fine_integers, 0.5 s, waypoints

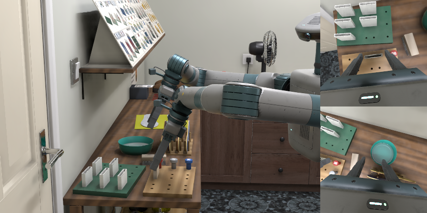R 634 -283 948, 42 -7 -91, -16 -99 0, 64. L 661 -18 875, 40 -12 -91, -29 -96 0, 86. Base. Camera 931 1588 1446, -17 -96 -22, -98 18 -1
63394,-28287,94794,30259,-2438,6674,6434,66067,-1769,87508,29776,-4365,6595,8574,0,0,0

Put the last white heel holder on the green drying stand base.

63379,-28294,94818,30250,-2423,6688,6434,66071,-1733,85097,29757,-4362,6480,8574,3,-3,-3
